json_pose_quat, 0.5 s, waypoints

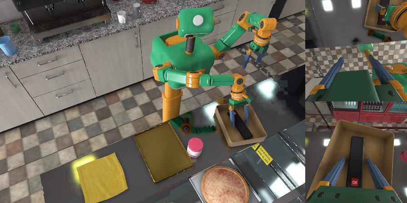R 466 69 1174, 52 -6 -85, -11 -99 1, 66. L 273 235 1346, 0 0 -100, 0 -100 0, 80. Camera 854 -570 2183, -56 24 -80, 43 90 -3
{"right": {"position": [0.466, 0.069, 1.174], "rotation": [0.019, 0.961, -0.051, 0.272], "gripper": 0.066}, "left": {"position": [0.273, 0.235, 1.346], "rotation": [0.001, 1.000, 0.000, -0.001], "gripper": 0.080}}

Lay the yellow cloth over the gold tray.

{"right": {"position": [0.449, 0.066, 1.224], "rotation": [0.015, 0.961, -0.052, 0.272]}, "left": {"position": [0.274, 0.235, 1.346], "rotation": [0.000, 1.000, 0.000, -0.001]}}
